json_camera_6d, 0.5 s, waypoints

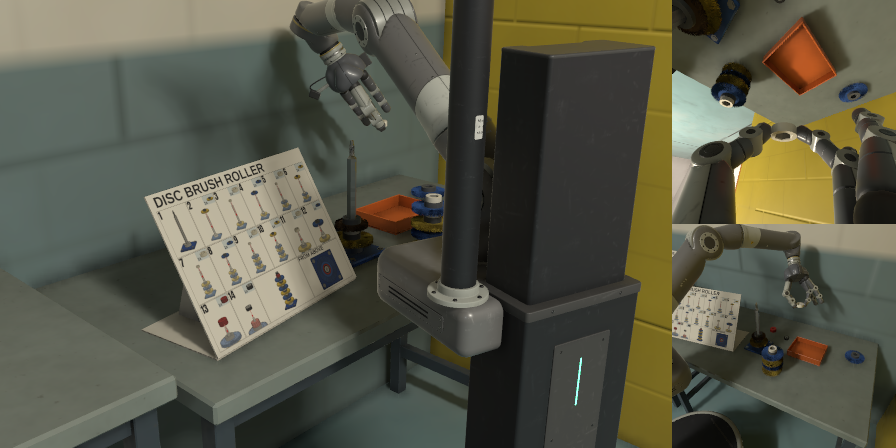R 100 -252 1834, 56 78 27, -1 -32 95, 30, tips 0 -28 176, 30 97 176, 0 25 178, -30 97 176. Base. Camera 651, 0 -94 -34
{"arm": {"position": [0.100, -0.252, 1.834], "rotation": [-0.826, 0.537, 0.172, -0.012, -0.323, 0.946], "gripper": 0.030, "thumb": [0.000, -0.028, 0.176], "index": [0.030, 0.097, 0.176], "middle": [0.000, 0.025, 0.178], "ring": [-0.030, 0.097, 0.176]}, "base": [0.000, 0.000, 0.000]}

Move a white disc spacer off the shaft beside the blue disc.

{"arm": {"position": [0.162, -0.243, 1.970], "rotation": [-0.667, 0.694, -0.272, -0.588, -0.266, 0.764], "gripper": 0.016, "thumb": [0.000, -0.018, 0.173], "index": [0.030, 0.097, 0.176], "middle": [0.000, 0.011, 0.174], "ring": [-0.030, 0.097, 0.176]}, "base": [0.000, 0.000, 0.000]}
